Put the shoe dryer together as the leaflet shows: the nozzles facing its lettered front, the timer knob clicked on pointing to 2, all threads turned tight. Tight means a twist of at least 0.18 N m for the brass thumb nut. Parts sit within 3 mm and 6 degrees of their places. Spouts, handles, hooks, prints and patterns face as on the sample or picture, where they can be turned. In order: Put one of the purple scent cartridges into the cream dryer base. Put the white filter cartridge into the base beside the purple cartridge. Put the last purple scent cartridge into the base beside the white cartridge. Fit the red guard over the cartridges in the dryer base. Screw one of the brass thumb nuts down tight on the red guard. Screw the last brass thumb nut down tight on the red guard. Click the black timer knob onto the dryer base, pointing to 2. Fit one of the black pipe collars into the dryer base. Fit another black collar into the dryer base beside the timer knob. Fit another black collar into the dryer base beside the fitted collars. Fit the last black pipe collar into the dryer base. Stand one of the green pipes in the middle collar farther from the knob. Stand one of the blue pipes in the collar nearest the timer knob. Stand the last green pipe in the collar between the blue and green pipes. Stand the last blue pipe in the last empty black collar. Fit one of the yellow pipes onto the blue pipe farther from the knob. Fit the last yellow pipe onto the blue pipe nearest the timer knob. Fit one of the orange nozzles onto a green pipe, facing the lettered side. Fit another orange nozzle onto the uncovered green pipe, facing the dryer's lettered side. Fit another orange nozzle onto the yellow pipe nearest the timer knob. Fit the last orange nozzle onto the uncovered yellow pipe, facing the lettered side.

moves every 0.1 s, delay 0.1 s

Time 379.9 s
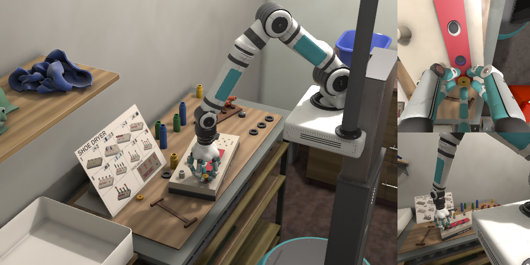C532 R498825680500600500525500403034t500475646i523492647m514520647r485520646l476492647e555679698

R502499500500449500500
R502499500500449500500
R501499500500449500500
R501499501500449500500
R501499501500449500500
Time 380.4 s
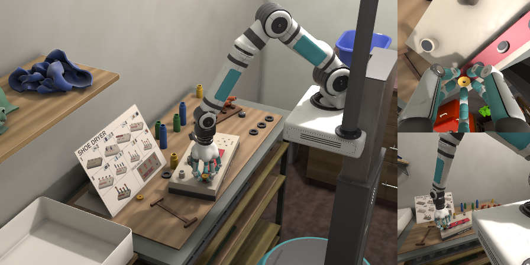C532 R498825680501600500594499466034t500475646i523492647m514520647r485520646l476492647e555679698

R502499501500462500500
R502499500500483500500
hold
hold
hold
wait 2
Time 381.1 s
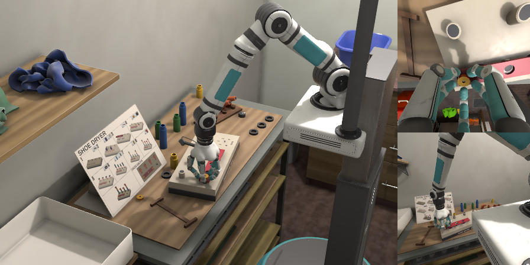C532 R498825680501600500599499510034t500475646i523492647m514520647r485520646l476492647e555679698

R501499501
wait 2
Ri500501500r499501501
R502499500499502501500t500503501i496502500m498497500r501498501l504501500
R502499500499505501500t500504500i495502500m497496500r502496500l505502500
R501499501500509500500t500505500i495502500m497496500r503495500l505502500
R500499501500516500500t500505500i495502500m497495500r504495500l505502500
